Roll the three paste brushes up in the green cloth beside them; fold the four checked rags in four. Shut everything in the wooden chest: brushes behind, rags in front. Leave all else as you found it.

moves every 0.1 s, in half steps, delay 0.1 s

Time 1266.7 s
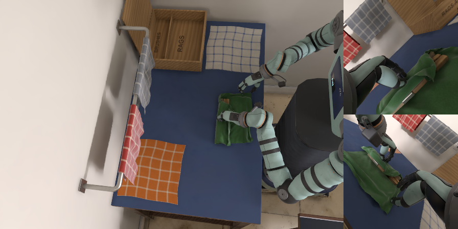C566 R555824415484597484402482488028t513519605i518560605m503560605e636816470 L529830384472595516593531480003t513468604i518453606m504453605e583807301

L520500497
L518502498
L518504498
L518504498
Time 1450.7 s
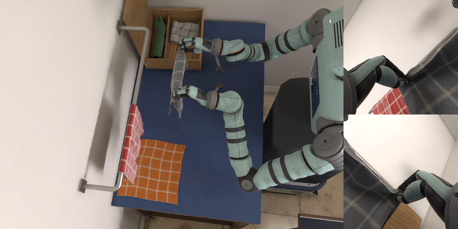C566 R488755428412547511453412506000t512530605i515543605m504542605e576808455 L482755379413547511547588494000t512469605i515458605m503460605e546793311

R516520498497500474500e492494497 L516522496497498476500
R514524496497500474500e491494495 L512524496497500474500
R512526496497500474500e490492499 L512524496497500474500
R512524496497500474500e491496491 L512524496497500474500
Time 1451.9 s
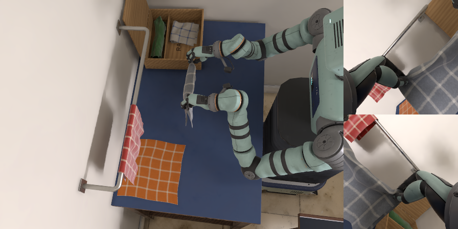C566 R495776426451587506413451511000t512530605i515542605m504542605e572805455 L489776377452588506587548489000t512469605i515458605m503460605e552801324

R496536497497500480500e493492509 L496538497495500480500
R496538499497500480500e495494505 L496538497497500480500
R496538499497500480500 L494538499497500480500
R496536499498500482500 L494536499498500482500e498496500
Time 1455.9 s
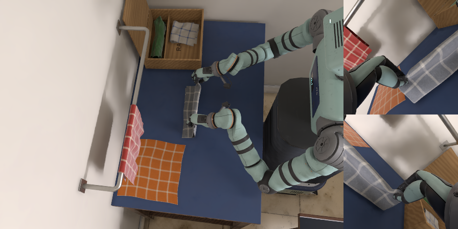C566 R501818425466594501407466512000t512530605i515542605m504542605e593816464 L495818375467594508593534488000t512469605i515458605m503460605e569813310

R532518496501500504500 L530516496501500504500
R530516496501500504500 L530518496501500504500
R530516496501500504500 L530516496501500504500e522508483
R532516496501500504500 L531516494501500504500e520506483
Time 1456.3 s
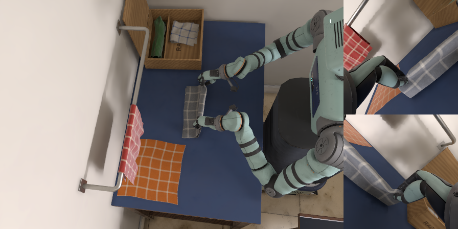C566 R508823425462593501408462511000t512530605i515542605m504542605e601818465 L502823374463593508592538489000t512469605i515458605m503460605e575816306

R531514494501500504500 L532516496501500504500e524506485
R530516496501500504500 L530516496501500504500e524506487
R530516496501500504500 L530516496501500504500e524506487
R530516496501500504500 L530516496501500504500e524506487
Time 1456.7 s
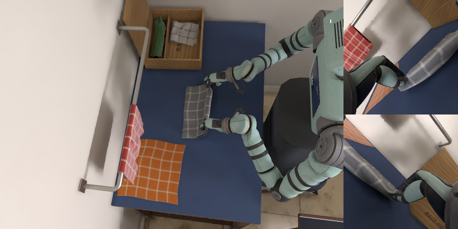C566 R514826424460591502409460511000t512530605i515542605m504542605e608820467 L508826373460591509591540489000t512469605i515458605m503460605e581817303

R530514496501500504500 L528514496501500506500e524506487
R528514496501500504500 L528514496e523506489
R526512497501500504500 L528512496501500504500e521504489
R524510497501500504500 L524510497e519502489
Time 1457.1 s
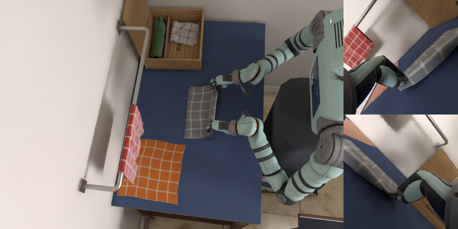C566 R520830423457590502411457511000t512530605i515542605m504542605e615820468 L514830373457590509589543489000t512469605i515458605m503460605e586818300

R524508497 L522508497500500502500e517502492
R522508497500500502500 L522506497500500502500e515502492
R520506497501500504500 L520506497500500502500
R518504498 L518506498500500502500
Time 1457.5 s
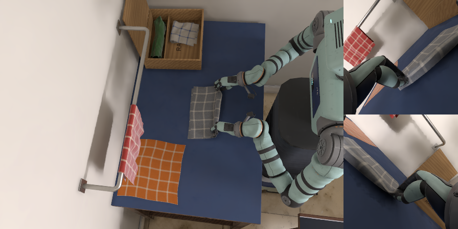C566 R525832422454589502412454511000t512530605i515542605m504542605e620820469 L519832372455589509588545489000t512469605i515458605m503460605e590819299

R516504498 L516504498
R512502498500500502500 L512502498500500502500
R508502499 L508502499
hold
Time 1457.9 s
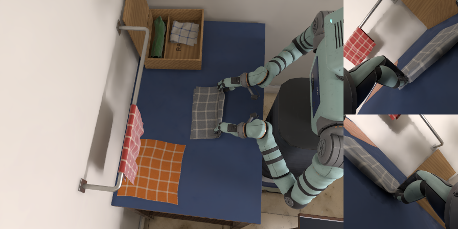C566 R527833422453588502412453511000t512530605i515543605m504542605e622820469 L521833372454588509588547489000t512469605i515458605m503460605e592819298

hold
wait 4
L500496500
hold
hold
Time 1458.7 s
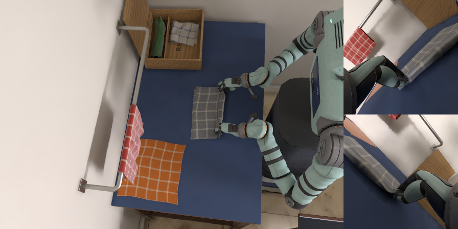C566 R528834422453588502412453511000t512530605i515543605m504542605e622820469 L521834372454588509588547489000t512469605i515458605m503460605e592819298

L502498500
Rt502514495i502489496
Rt501507498i503497499m500503500 Lt502491496i503504498m501498499
Rt500492500i502513501m500516501 Lt501503499i502493500m500487500
Rt499482500i500522501m500520501 Lt500512500i502486500m500481501
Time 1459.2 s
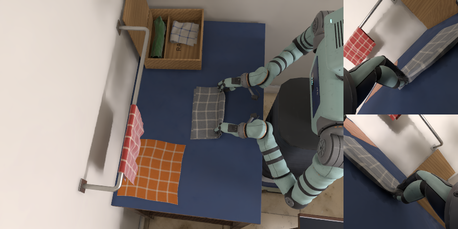C566 R528834422453588502412453511003t513530604i518544606m503547605e622820469 L521834372454588509588547489000t513470604i517458606m503456605e592819298

Rt499480500i500521500m500516500 Lt500513500i501481500m500485500
Rt500487500i500516499m500513500 Lm500490500
Ri500508499 Li501492500
Rt500494500m500505500 Lt500501500i500498500
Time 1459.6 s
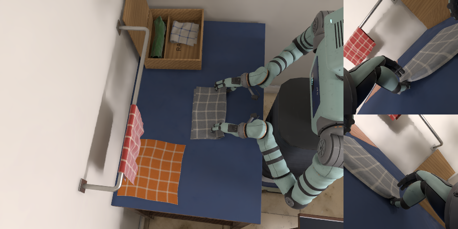C566 R528834422453588502412453511039t513515604i518567606m503566606e622820469 L521834372454588509588547489029t513482604i518440605m503440605e592819298

Rt500494500i500501500
Rt500493500
hold
Rt500493500
Rt500493500
R504500499 L504498499
Rt500492501
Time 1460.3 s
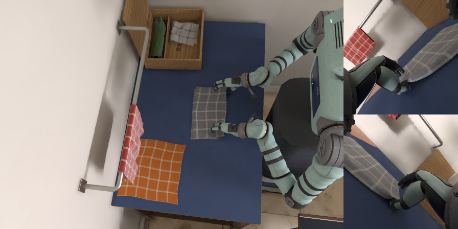C566 R528833422453588502412453511042t513513604i518568605m503568606e622820469 L521834372454588509588547489030t513482604i518439605m503439605e592819298

R506500499 L504496499
R506500499 L506496499
R510498499t500491500 L508496499
R512498498 L512494498
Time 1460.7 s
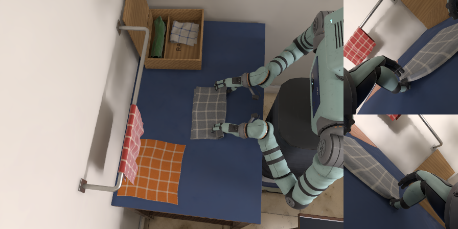C566 R529833422453588502412453511043t513512605i518568605m503568606e623820469 L522834372454588509588547489030t513482604i518439605m503439605e593819298

R516494498e507498505 L516492498
R518492498 L518490498
R516488498500498498500 L516486496
R514480496499494496500t500498500 L513480494500502498500
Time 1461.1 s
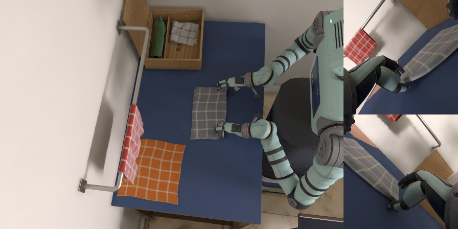C566 R532832422454589502412454510050t513505605i518568605m503568606e625820470 L526832371454588509588547489030t513482604i518439605m503439605e595820297

R507472495499488494500t500504500 L509472491499504494500
R503466494501482492500t500506500 L504466487499506490500e487494492
R499460494501478490500t500506500 L500460484498506488500e481494492
R495458495500476488500 L498458484496506488500
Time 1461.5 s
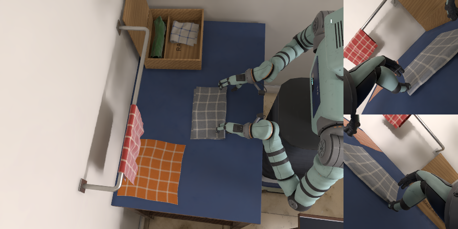C566 R533825420459591497409459499046t513509605i518568605m503568606e621819473 L527825368461591510590541485030t513482604i518439605m503439605e593819295

R493462493500474488500 L500462484496508488500
R492470489503474490500 L498466484499508490500
R488480483505472491500e446472533 L495472480497506492500
R483488480505468491500e444466536 L493480479497504494500
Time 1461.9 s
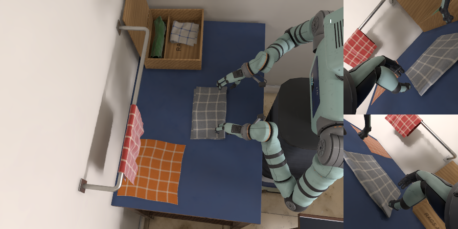C566 R531819418468594492408467479044t513511605i518568605m503568606e610814479 L526818365469594510592533479030t513482604i518439605m503439605e590817295

R483494480505466491500e446466531 L491484479497504494500
R483496480505466493500 L491486477497506494500
R481496480507466493500 L491488477497506494500
R481496480507466493500 L491488479497504494500
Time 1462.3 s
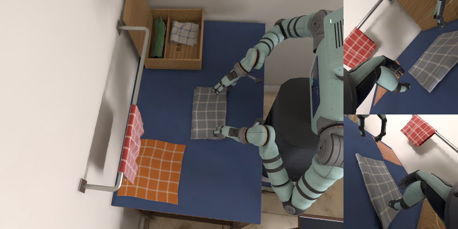C566 R527819413477597490415474454044t513511605i518568605m503568606e598807485 L524816360473596510592528474030t513482604i518439605m503439605e588815291

R481498480505466493500 L491486479497504494500
R481498480505466493500 L491486479495506495500
R481498478505466493500 L491486479495504495500
R481496478507466493500 L491486479497504494500
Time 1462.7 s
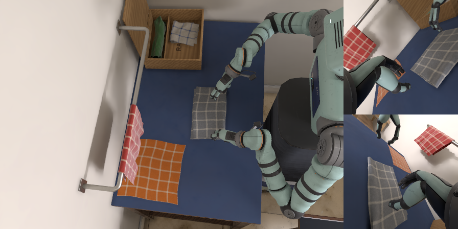C566 R522819408484598489429481432044t513511605i518568605m503568606e586798487 L522813355478597508593523471030t513482604i518439605m503439605e585812288

R481496478507466493500 L491486477497506494500
R481496478505468493500 L491488479497506494500
R481496478505468493500 L491488479497504494500
R483498480507466493500 L491486479497504494500
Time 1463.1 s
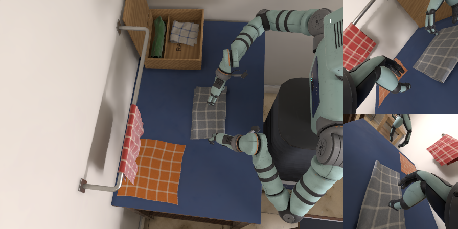C566 R518819403492599492448489416044t513511605i518568605m503568606e575791485 L520811350483598507592518466030t513482604i518439605m503439605e582809284

R484498482507468493500 L491486479497506494500
R486500482505470495500 L491486477497506494500
R488506483504474497500 L489488475497506494500
R491510489506478497500 L487488476497506496500
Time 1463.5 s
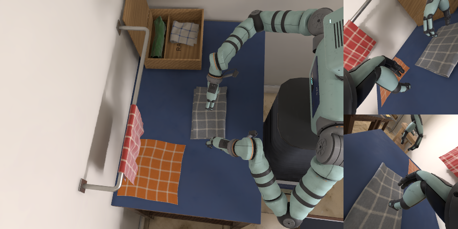C566 R515820399498600495468495405044t513511605i518568605m503568606e567787479 L517809345488599505591513462030t513482604i518439605m503439605e579804279

R495514493506480497500 L485488476497506496500
R497516492504482499500 L485490476497506496500
R497518494502484500500 L485490476497506496500
R497514494502486500500 L485490478500506498500
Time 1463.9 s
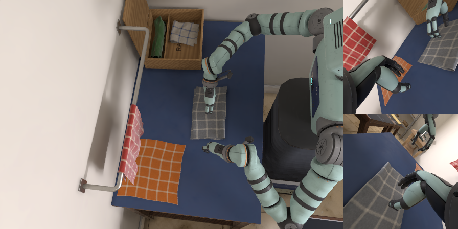C566 R513824398500600498482498402044t513511605i518568605m503568606e564787475 L513807339491600504590510457030t513482604i518439605m503439605e578799275

R499510496504490499500 L490492485500504498500
R502506498502494502500 L495494491498502498500
L499496496
R502498502500500500500
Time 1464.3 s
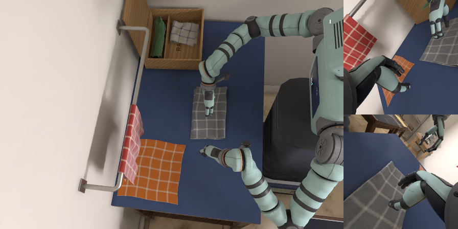C566 R513826397500600500488500401044t513511605i518568605m503568606e563787473 L512806337492600504589508455030t513482604i518439605m503439605e577797273

hold
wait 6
R502502500500498500500
R504506499
R506512499500496500500
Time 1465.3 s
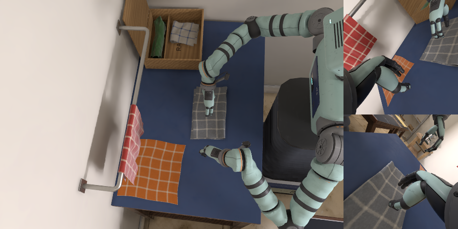C566 R513827397500600500488500401044t513511605i518568605m503568606e563788473 L512807337492600504589509455030t513482604i518439605m503439605e577797273

R508518499
R510522499500496500500
R508522499500494500500
R506518499
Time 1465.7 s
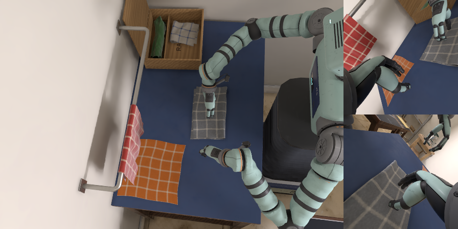C566 R514832396500600500491500400044t513511605i518568605m503568606e565790471 L512807337492600504589509455030t513482604i518439605m503439605e577797273

R506514501500498502500 L502496502
R504510501
R502506500
R502502500
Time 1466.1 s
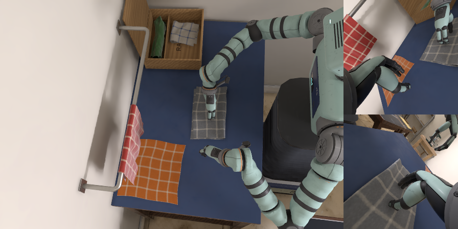C566 R515835396500600500493500400044t513511605i518568605m503568606e566792471 L512806337492600504589509455030t513482604i518439605m503439605e577797273

R502500502 L502498502
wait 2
Rt500502500i500497500m500497500
Rt500505500i500495500m500495500
Ri500495500m500495500
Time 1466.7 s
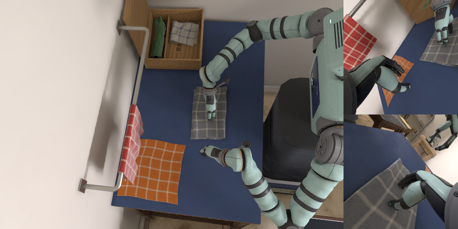C566 R515836396500600500493500400041t513512605i518566606m503566605e566792471 L512807337492600504589509455030t513482604i518439605m503439605e577798273

Rt500505500i500494500m500495500
Rt500504500i500494500m500495500
Rt500504500i500494500m500495500
Rt500505500i500494500m500495500
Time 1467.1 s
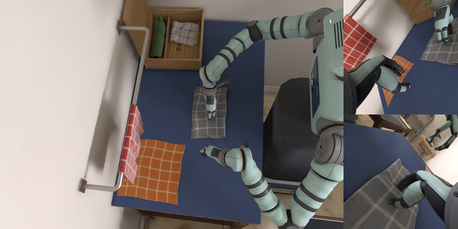C566 R515836396500600500493500400030t513516605i518559606m503560605e566792471 L512807337492600504589509455030t513482604i518439605m503439605e577798273

Rt500505500i500494500m500495500
Rt500505500i500494500m500495500
Rt500505500i500493500m500495500
Rt500505500i500493500m500495500
